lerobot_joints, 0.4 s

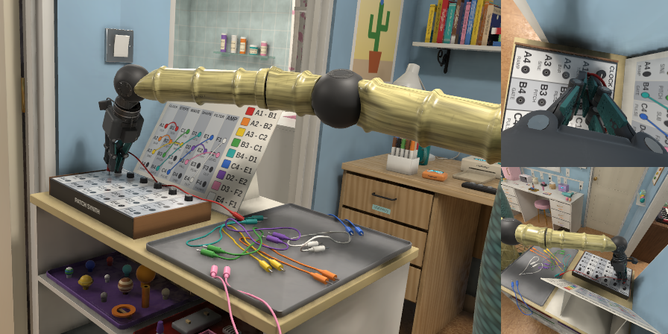R joints 96 -3 72 28 92 65 -141, 1123 40 909, 45 -5 -89, -8 -100 1, 6. Torso joints 542. Base. Camera -20 678 1217, 69 -68 -23, -69 -72 8
{"j1.pos": 95.8, "j2.pos": -3.3, "j3.pos": 72.0, "j4.pos": 28.0, "j5.pos": 92.0, "j6.pos": 65.4, "j7.pos": -141.4, "grip.pos": 5, "t1.pos": 542.3, "forward.pos": 0.0, "left.pos": 0.0, "turn_left.pos": 0.0}

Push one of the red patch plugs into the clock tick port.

{"j1.pos": 95.0, "j2.pos": -3.7, "j3.pos": 72.0, "j4.pos": 27.1, "j5.pos": 92.0, "j6.pos": 65.0, "j7.pos": -141.8, "grip.pos": 0, "t1.pos": 542.1, "forward.pos": -0.1, "left.pos": 0.0, "turn_left.pos": 0.0}
